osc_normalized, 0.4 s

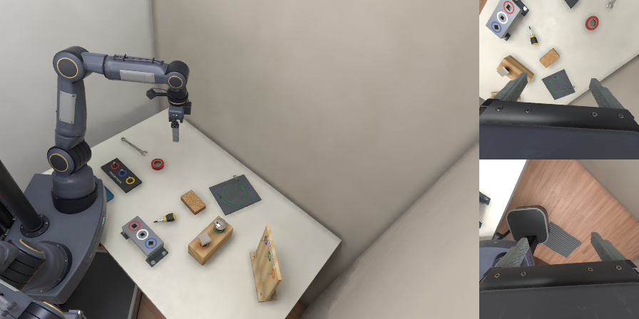R 303 -415 1195, 0 0 -100, 0 -100 0, 110. L 434 296 1230, 0 0 -100, 0 100 0, 110. Base. Camera 558 -533 2021, 10 66 -75, 99 1 14

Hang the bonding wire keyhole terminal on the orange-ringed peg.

[0.001, 0.001, 0.000, 0.000, 0.000, 0.000, -1.00, 0.001, 0.001, -0.001, 0.000, 0.000, 0.000, -1.00, 0.062, 0.121, -0.237]
